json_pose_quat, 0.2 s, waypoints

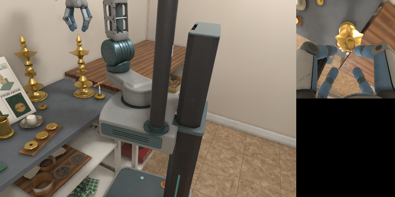R 474 -218 356, 0 0 -100, -40 -91 0, 56, tips 0 -38 158, 37 0 157, 0 37 158, -38 0 157. Base. Camera -184 729 579, 24 -84 -49, -95 -30 6
{"arm": {"position": [0.474, -0.218, 0.356], "rotation": [0.001, 0.978, -0.207, 0.002], "gripper": 0.056, "thumb": [0.000, -0.038, 0.158], "index": [0.037, 0.000, 0.157], "middle": [0.000, 0.037, 0.158], "ring": [-0.038, 0.000, 0.157]}, "base": [0.000, 0.000, 0.000]}

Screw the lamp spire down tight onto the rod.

{"arm": {"position": [0.396, -0.178, 0.369], "rotation": [0.000, 0.999, 0.050, 0.002], "index": [0.038, 0.000, 0.158], "middle": [0.000, 0.038, 0.158]}, "base": [0.000, 0.000, 0.001]}
